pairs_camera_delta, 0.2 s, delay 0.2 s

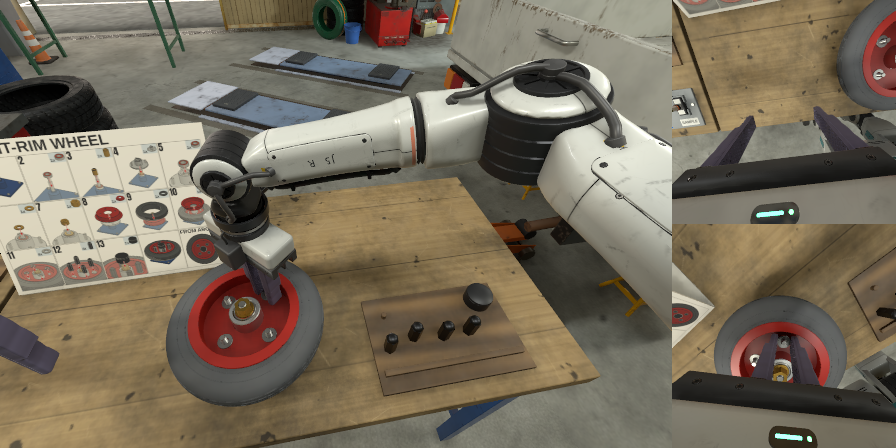R -119 115 514, 0 69 72, 81 43 -41, 23. L -398 166 342, 0 69 72, 98 -13 12, 104. Base. Camera 1365, 0 -69 -72

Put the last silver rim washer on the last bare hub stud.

R: position x=+0 y=+7 z=+7 grip=-10 | base forward=+0 left=+0 turn_left=+0.0
